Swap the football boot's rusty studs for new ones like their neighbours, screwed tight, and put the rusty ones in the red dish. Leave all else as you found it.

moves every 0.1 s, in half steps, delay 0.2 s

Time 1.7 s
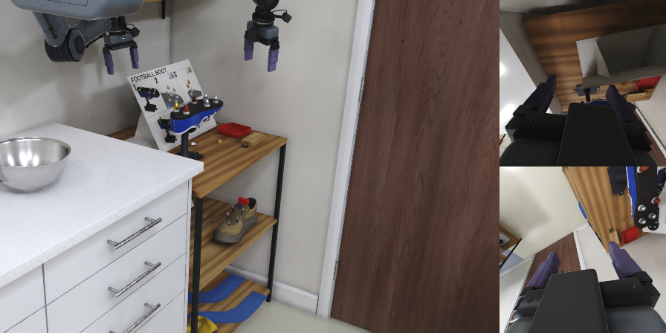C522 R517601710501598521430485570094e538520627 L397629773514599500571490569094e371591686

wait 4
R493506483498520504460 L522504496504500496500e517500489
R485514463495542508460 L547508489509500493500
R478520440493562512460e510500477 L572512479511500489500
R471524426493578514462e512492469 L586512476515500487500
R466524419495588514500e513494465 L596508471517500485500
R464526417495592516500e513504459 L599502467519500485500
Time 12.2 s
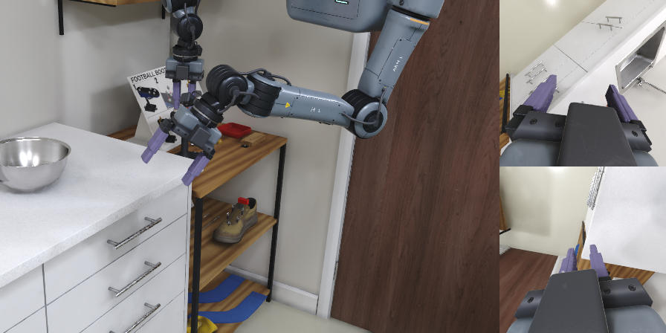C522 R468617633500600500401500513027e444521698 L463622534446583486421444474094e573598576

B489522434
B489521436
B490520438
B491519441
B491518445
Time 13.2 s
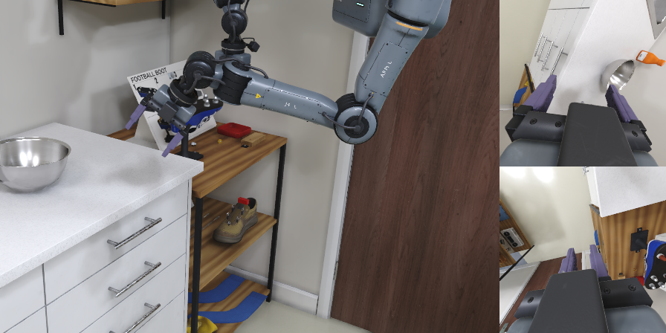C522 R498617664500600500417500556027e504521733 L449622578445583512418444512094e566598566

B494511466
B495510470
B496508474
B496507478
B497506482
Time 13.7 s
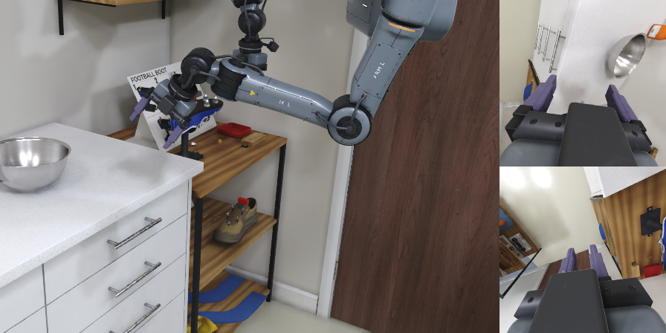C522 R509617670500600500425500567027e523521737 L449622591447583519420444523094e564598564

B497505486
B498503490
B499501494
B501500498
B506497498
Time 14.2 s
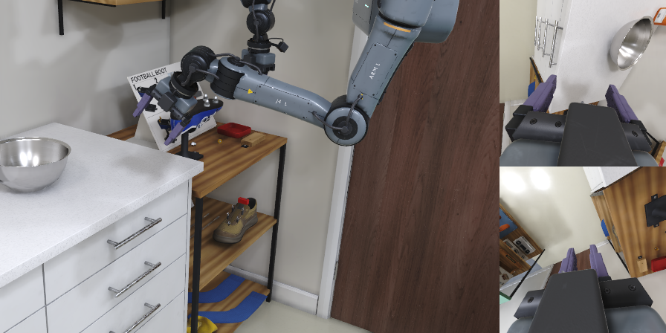C522 R514617673500600500429500571027e530521738 L449622597448583522422444527094e563598564

B515492496
B525486493
B534482490
B541478488
B548474486
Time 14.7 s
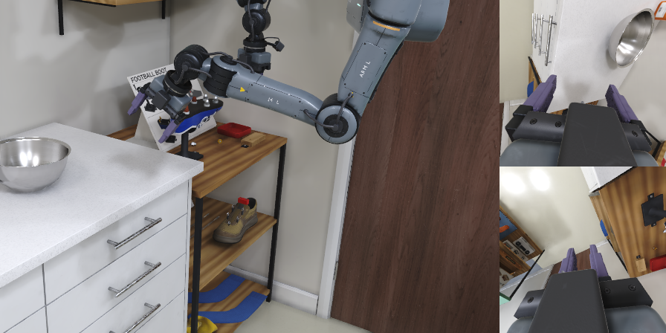C522 R507617678500600500431500572027e523521745 L441622603449583523422444529094e552598570

B553471485
B555469484
B557468484
B557469484
B556470484
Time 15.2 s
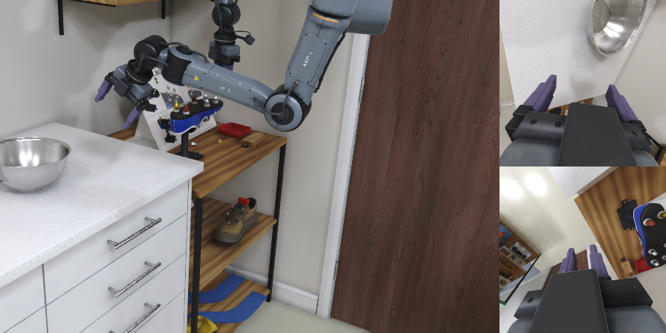C522 R483617699500600500435500576027e502521766 L413621628450583526424444533094e521598589

B553471485
B549473486
B542477488
B535481490
B527485492
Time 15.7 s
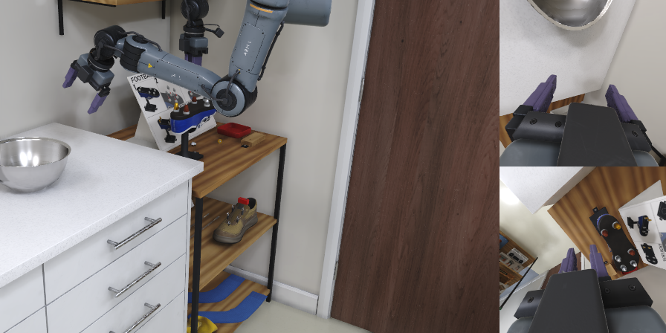C522 R459617722500600500439500579027e482521786 L385621655452583529426444537094e492598609

B518490494
B508496497
hold
hold
hold
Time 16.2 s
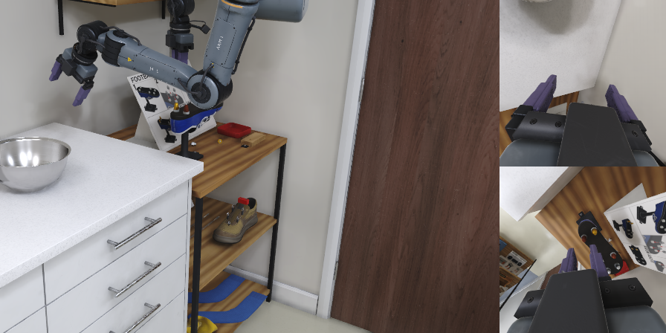C522 R451617731500600500441500581027e477521793 L375621666452583530427444539094e483598615

hold
hold
hold
R500506500e500506500 L500506500e500506500
R500520500e500520500 L500520500e500520500
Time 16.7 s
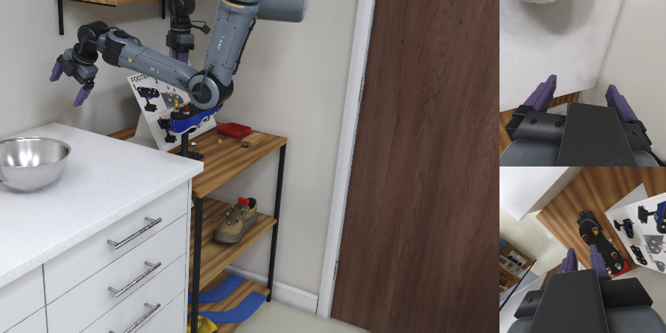C522 R452617730500600500441500581027e477521793 L376622665452583530427444539094e483598615

R500536500e500536500 L500536500e500534500
R500548500e500544500 L500548500e502542500
R500550500e500546500 L500550500e502542500
R500544500e500544500 L500546500e502542500
R500540500e500540500 L500542500e500542500
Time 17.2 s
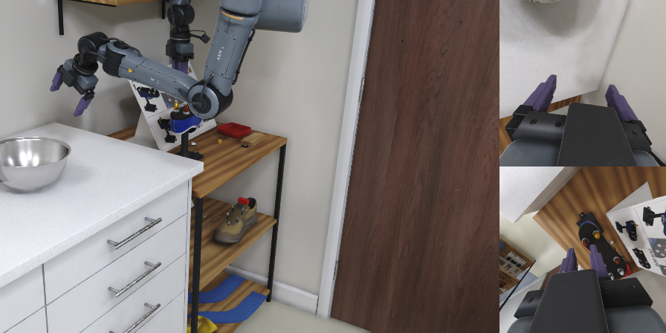C522 R452627730500600500441500581027e477531793 L376632665452583530427444539094e483606615

R500540500e500540500 L500540500e500542500
R500534500e502538500 L500532500e498540500
R500518500e502526502 L500518500e498530500
R500504500e500508500
hold
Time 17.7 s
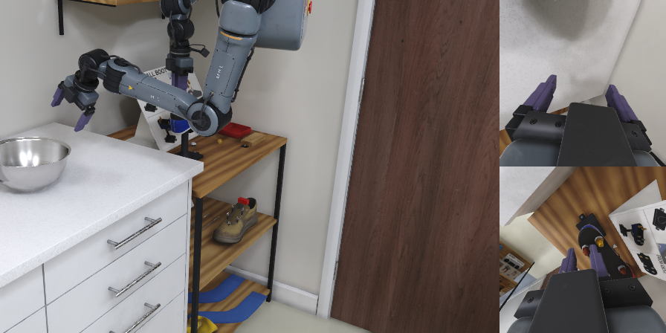C522 R452637730500600500441500581027e477541793 L376641665452583530427444539094e483617615

hold
hold
R502504502
R513518513500504500500
R524532524500508500500
R528542524500510500500
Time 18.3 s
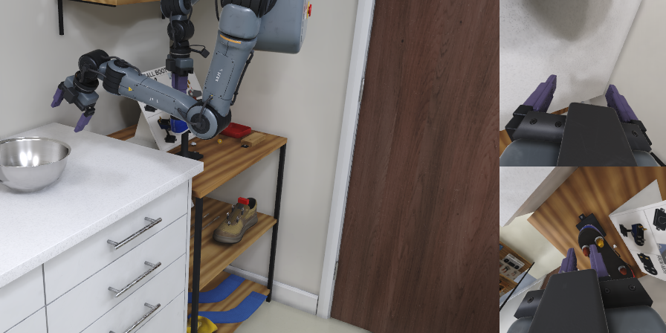C522 R452637731500600500441500581027e479541794 L376641665452583530427444539094e483618615

R523546520500508500500
R511546511
R504540504
R500524500
hold
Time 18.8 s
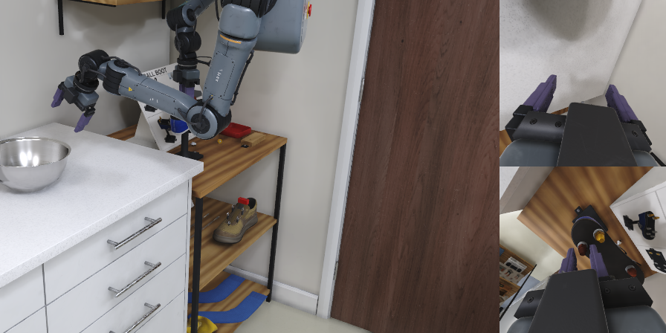C522 R457649736500600500446500584027e484547796 L376641665452583530427444539094e483618615

hold
hold
R500500500500500500473
hold
hold
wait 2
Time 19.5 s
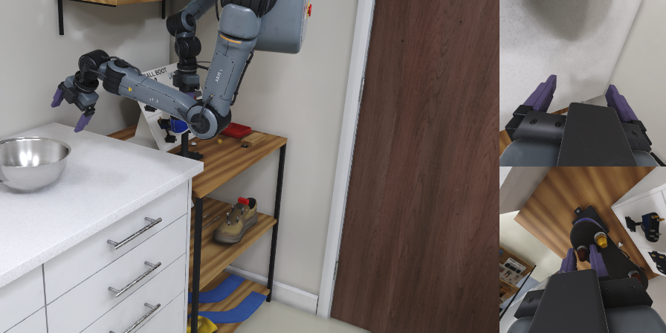C522 R457651736500600500446500584024e483548795 L376641665452583530427444539094e483618615

hold
R500500502500490500500
R500500502500472500500
R500500502500444500500e498494500
R500500502500412500500
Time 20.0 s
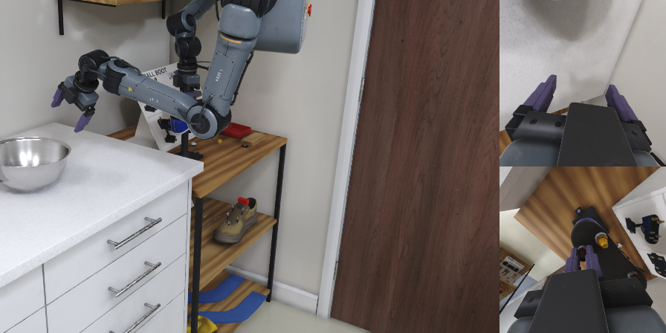C522 R457651736500600500439500579015e484548796 L376641665452583530427444539094e483618615

R500500502500392500500e494488500
R500500502500386500500
R500500502500386500500
R500500502500388500500e494488500
R500500502500388500500
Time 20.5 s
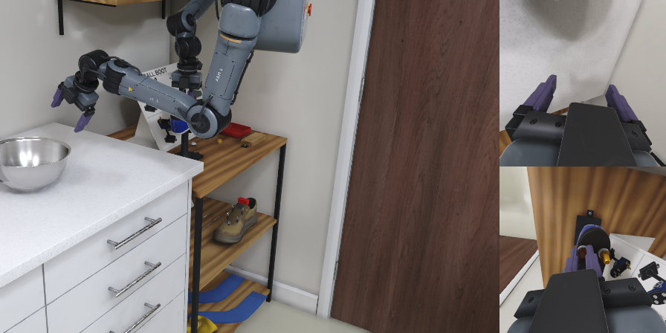C522 R457651736500600500400500494015e482546795 L376641665452583530427444539094e483617615

R500500502500388500500
R500500502500388500500
R500500502500386500500e492490495
R500500502500386500500
R500500502500388500500e502502500
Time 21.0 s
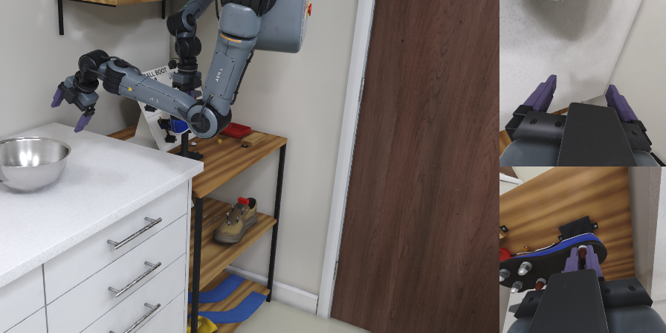C522 R457651736500600500458500409015e481543794 L376641665452583530427444539094e483617615

R500500502500388500500
R500500502500388500500
R500500502500388500500
R500500502500386500500
R500500502500386500500e504506500
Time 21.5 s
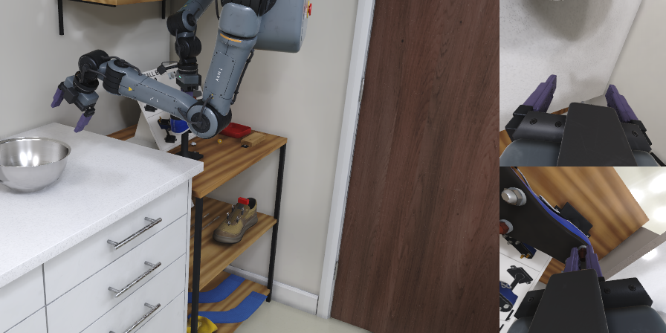C522 R457651736500600500559500420015e480543794 L376641665452583530427444539094e483617615

R500500502500388500500
R500500502500388500500
R500500502500388500500
R500500502500388500500
R500500502500386500500e490486495
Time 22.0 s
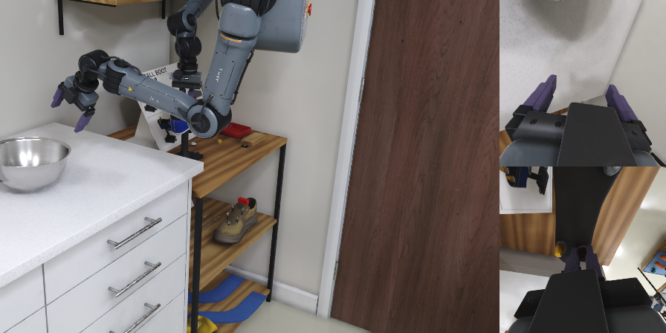C522 R457651736500600500599500514015e481543795 L376641665452583530427444539094e483617615

R500500502500412500500
R500500502500458500500
hold
hold
R500500502500502500512
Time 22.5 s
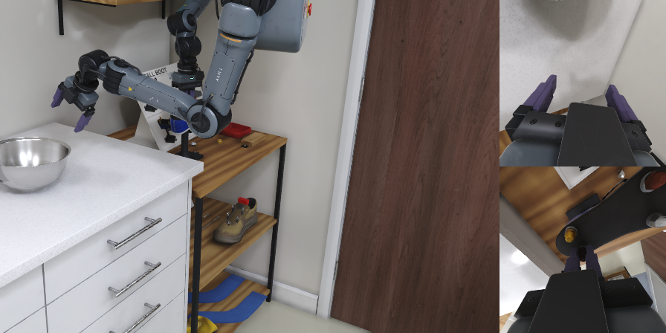C522 R457651736500600500572500569015e479541794 L376641665452583530427444539094e483617615

hold
hold
R500500500
R500500498500508500500
R500500498500548500500
R500500500500592500500
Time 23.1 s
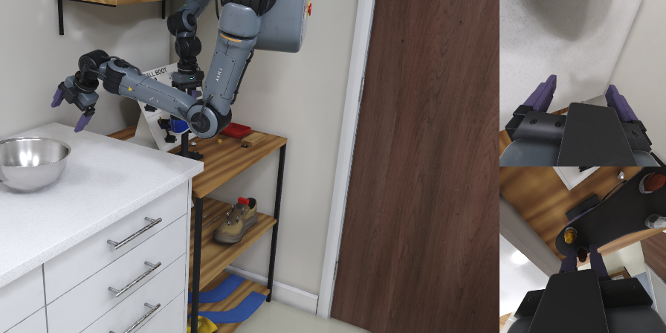C522 R457651736500600500573500568027e479541794 L376641665452583530427444539094e483617615

R500500500500610500500
R500500500500614500500e502504500
R500500500500614500500
R498500500500614500500
R500500500500614500500
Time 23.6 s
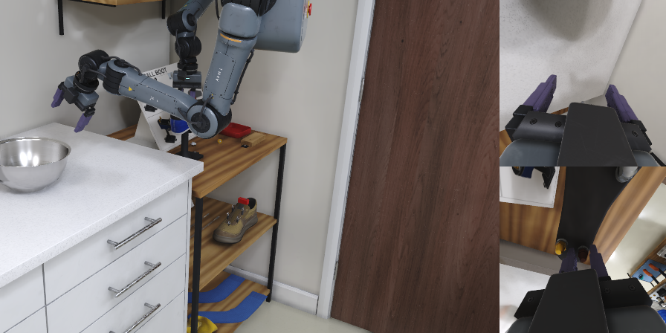C522 R457651736500600500599500485027e481543795 L376641665452583530427444539094e483617615

R500500500500614500500
R500500500500614500500e502504500
R500500500500614500500
R500500500500614500500
R500500500500614500500
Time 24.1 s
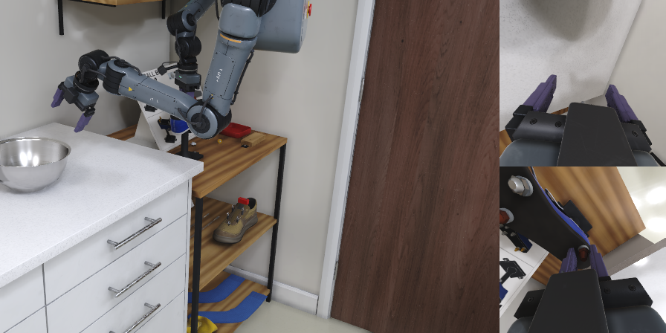C522 R457651736500600500533500405027e483545795 L376641665452583530427444539094e483617615

R500500500500614500500e502506498
R500500500500614500500
R500500500500614500500
R502500500500614498500
R500500500500614500500e500502500
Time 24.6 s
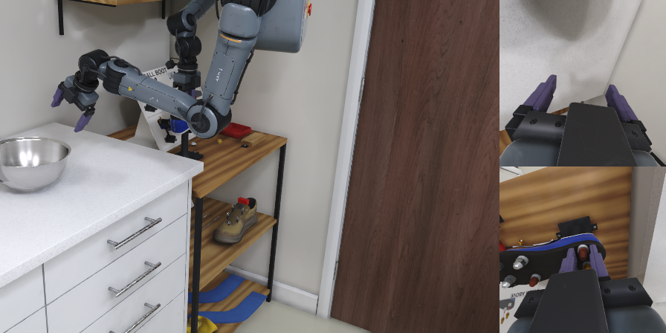C522 R457651736500600500431500427027e484548796 L376641665452583530427444539094e483617615

R498500500500614500500
R498500500500614500500
R502500500500614500500
R502500500500614500500
R500500500500614500500e500502500
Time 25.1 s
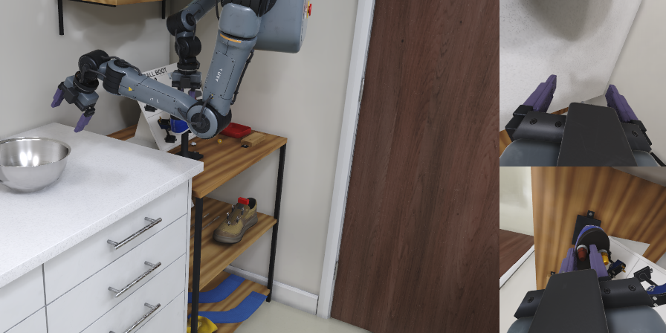C522 R457651736500600500404500527027e486550796 L376641665452583530427444539094e483617615

R498500500500614500500
R498500500500606500473
R502502500500566500500
R500500500500522500500
hold
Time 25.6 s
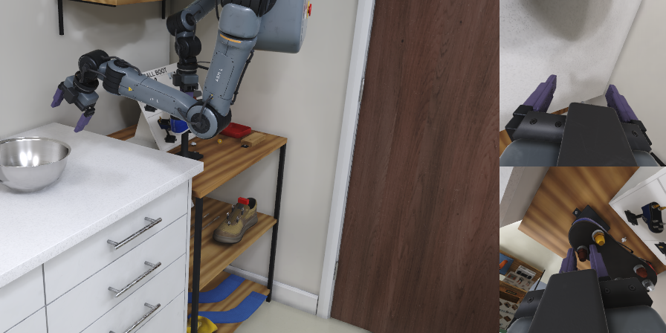C522 R457651736500600500473500596027e486552796 L376641665452583530427444539094e483617615

R500500502500500500500
hold
R500500502500494500500
R500500502500456500500
R498500500500414500500e492488499
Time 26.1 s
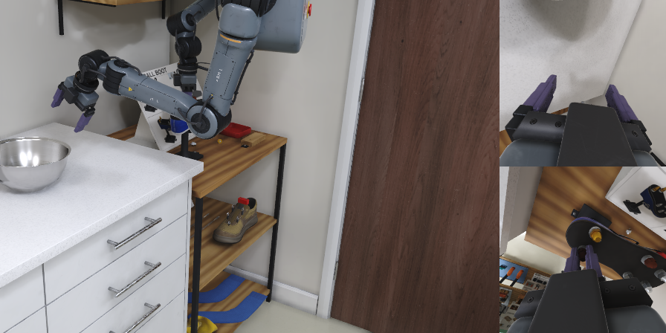C522 R457651736500600500476500597015e487552796 L376641665452583530427444539094e483617615

R498500500500396500500
R500500500500394500500
R500500502500394500500
R500500502500396500500
R500500500500396500500e494494498
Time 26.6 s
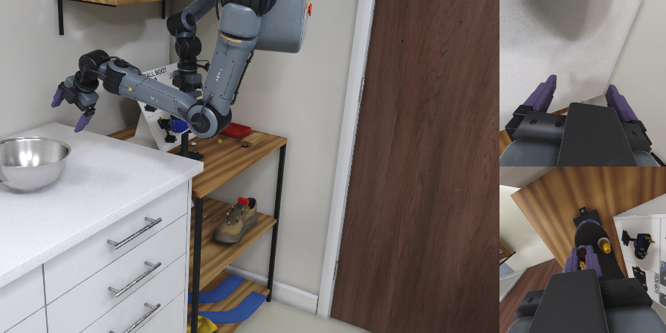C522 R457651736500600500412500547015e486550796 L376641665452583530427444539094e483617615

R500500500500394500500
R500500500500394500500
R500500500500394500500e492490497
R500500500500394500500
R500500500500394500500
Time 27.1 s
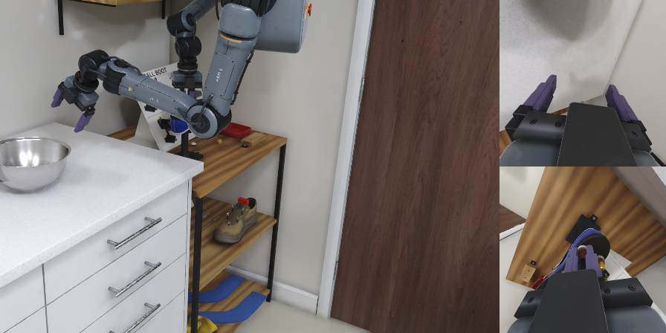C522 R457651736500600500413500451015e484548796 L376641665452583530427444539094e483617615

R500500500500394500500
R500500500500394500500e492490497
R500500502500394500500
R500500502500394500500
R500500502500396500500
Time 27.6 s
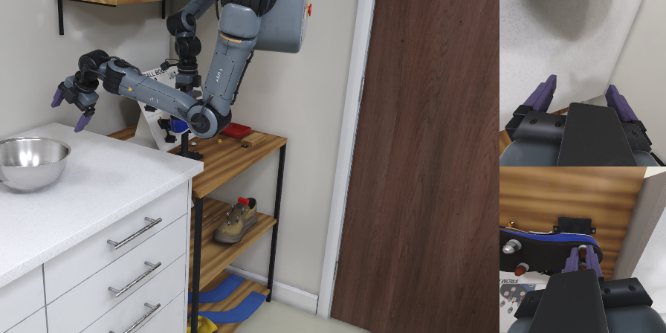C522 R457651736500600500495500400015e483546795 L376641665452583530427444539094e483617615

R500500502500394500500e492488497
R500500502500394500500
R500500502500394500500
R500500502500394500500
R500500502500394500500e492488497
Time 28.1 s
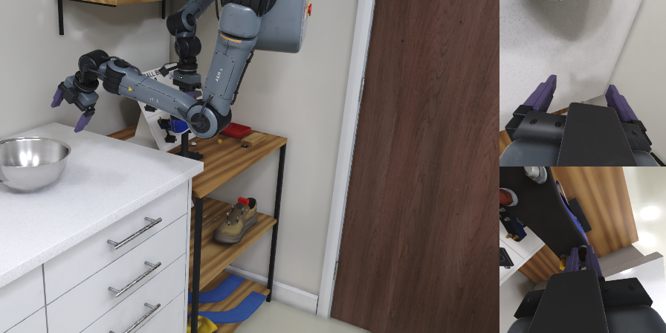C522 R457651736500600500582500443015e481544795 L376641665452583530427444539094e483617615

R500500502500394500500
R500500502500396500500
R500500502500396500500
R500500502500402500500e494490498
R500500502500438500500
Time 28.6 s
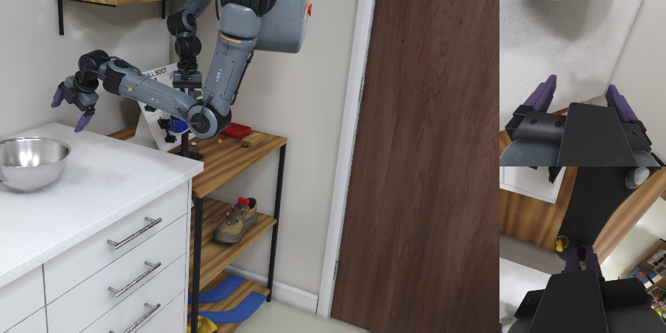C522 R457651736500600500592500539015e480542794 L376641665452583530427444539094e483617615

hold
hold
R500500502500500500500
hold
R500500502500500500512
hold
